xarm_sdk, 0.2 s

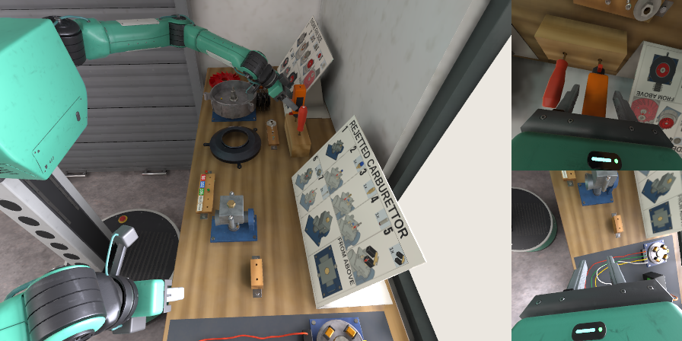R 517 -380 233, 24 35 -90, 96 4 27, 39. L 780 357 165, 69 8 -72, -12 99 0, 65. Base. Camera 694 -529 764, -4 66 -75, 100 6 0
right.set_servo_cartesian([516.6, -379.5, 232.7, 163.1, -19.0, 98.3])
right.set_gripper_position(300)
left.set_servo_cartesian([779.8, 357.4, 165.1, 179.9, 44.1, -173.2])
left.set_gripper_position(506)
base.move(0.0, 0.0, 0.0)

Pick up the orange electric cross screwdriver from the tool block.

right.set_servo_cartesian([516.5, -379.5, 232.7, 163.2, -19.1, 98.3])
left.set_servo_cartesian([798.5, 359.3, 159.0, 179.9, 44.2, -173.1])
